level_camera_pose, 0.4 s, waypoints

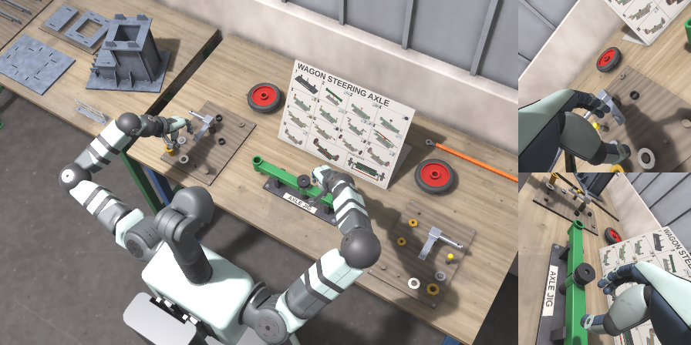R 5 1599 880, -9 100 2, -31 -5 95, 42, tips 12 11 104, 20 66 105, 5 66 105, -9 34 55. L -432 1608 1097, 6 100 -5, -55 -1 -84, 53, tips 13 -8 104, 20 -72 106, 5 -74 105, -8 -34 55. Base. Camera 1743, -10 86 51, 99 11 0
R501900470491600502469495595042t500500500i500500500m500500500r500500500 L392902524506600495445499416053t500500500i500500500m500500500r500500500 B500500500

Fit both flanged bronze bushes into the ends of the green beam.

R519900453478597506488492599028t501506499i500497500m500497499r501500500 L387905527516598489445500416040t501488499i500509500m500510499
